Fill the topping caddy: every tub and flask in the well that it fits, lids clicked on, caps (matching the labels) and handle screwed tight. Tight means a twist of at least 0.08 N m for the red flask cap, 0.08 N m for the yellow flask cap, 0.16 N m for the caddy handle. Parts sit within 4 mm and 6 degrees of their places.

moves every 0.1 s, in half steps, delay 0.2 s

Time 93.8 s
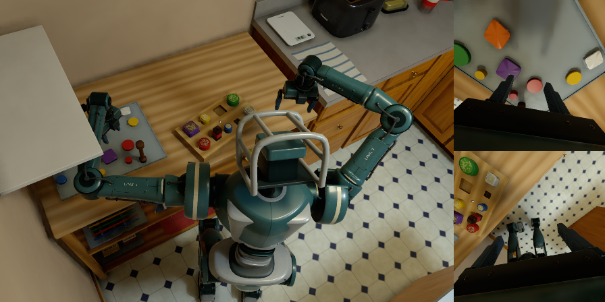C558 R589755454500600500600500500110e648699407 L418804445501600500548500588063e422757371

L396500487501492502500
L395500485501490502500
L397502481499490503500
L403502472499490503500
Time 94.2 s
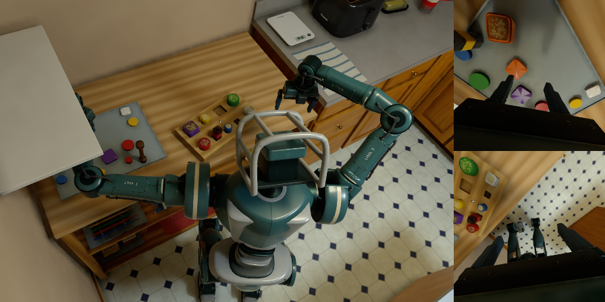C558 R589755454500600500600500500110e648699407 L392804441501600500540499591063e422757373

L411504467501492502500
L433512471
L456520479
L478514489
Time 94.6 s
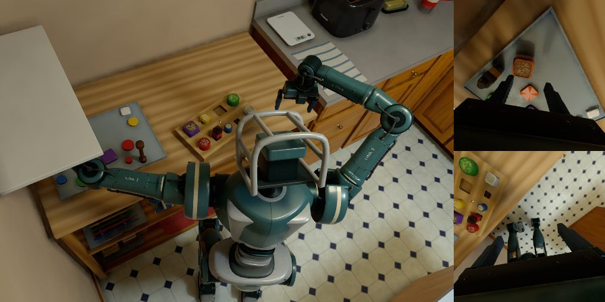C558 R589755454500600500600500500110e648699407 L371805435501600501534499594063e423758380

L493504497498500501500e501494504
hold
hold
hold
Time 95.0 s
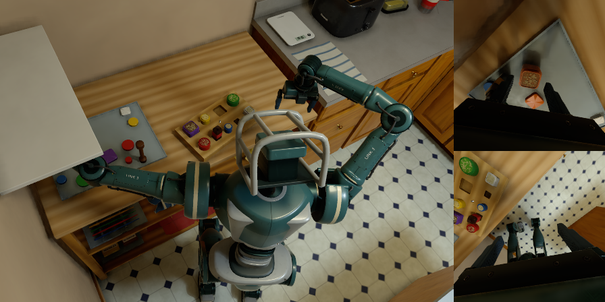C558 R589755454500600500600500500110e648699408 L367807432500600500535500594063e423758383

L500500500
L501508502500498500497
L502524503500496500500
L503534501
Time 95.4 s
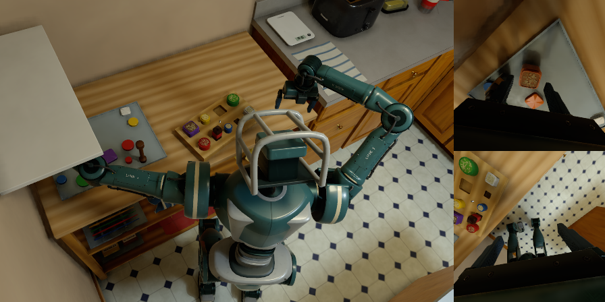C558 R589755454500600500600500500110e648698408 L367807432500600500534500594063e423758383

L503534501
L500530500
L501524502
L500514500
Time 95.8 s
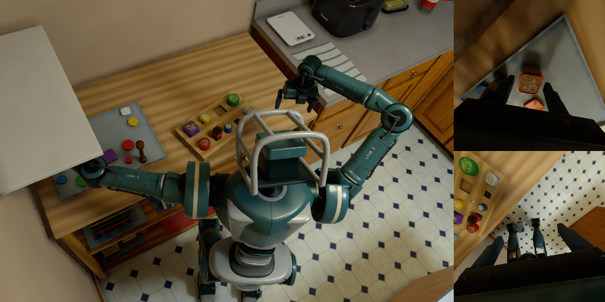C558 R589755454500600500600500500110e648698408 L368814433500600500533500594060e423759382

L500506500
L500502500
hold
L500498500500500500460
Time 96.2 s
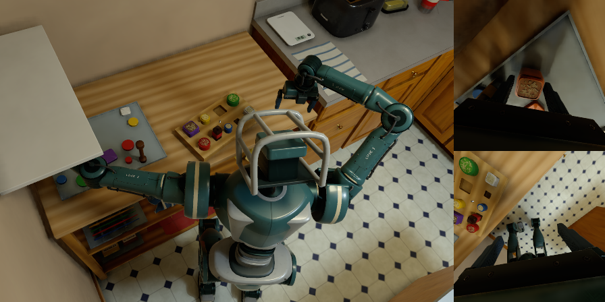C558 R589755454500600500600500500110e648698408 L368817433500600500533500594060e423759382

L500498500500500500460
L500500500500498500460
L500500500500500500460
L500500500500500500490
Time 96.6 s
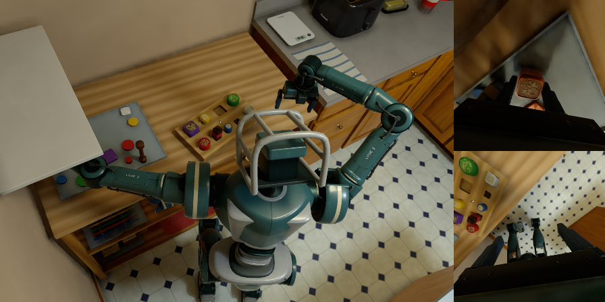C558 R589755454500600500600500500110e648698408 L368817433500600500533500594048e423759382

L500500500500500500490
L500500500500500500490
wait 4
L515478507
L534458513
L560458524500504500500
